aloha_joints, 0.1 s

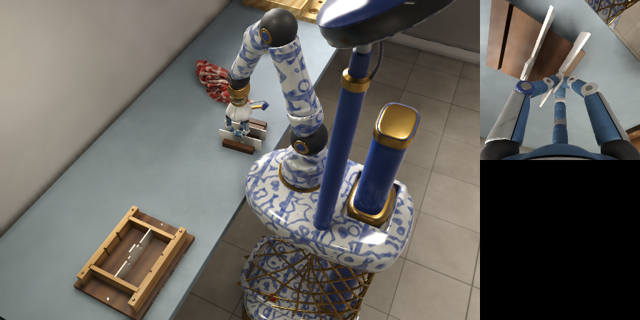R joints 4 16 -18 138 10 28 -125, 341 -102 74, -1 0 -100, -10 100 1, 0, tips 0 -10 147, 5 3 146, -5 3 146. Torso joints 582. Base. Camera -184 900 1232, 30 -58 -76, -89 -46 -1
[0.062, 0.278, -0.310, 2.408, 0.181, 0.487, -2.190, 0.00, 0.000, -0.010, 0.147, 0.005, 0.003, 0.146, -0.005, 0.003, 0.146, 0.582, 0.000, 0.000, 0.000]

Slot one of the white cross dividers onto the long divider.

[0.052, 0.258, -0.318, 2.404, 0.165, 0.510, -2.173, 0.25, 0.000, 0.017, 0.127, -0.025, -0.015, 0.116, 0.027, -0.015, 0.116, 0.582, 0.000, 0.000, 0.000]
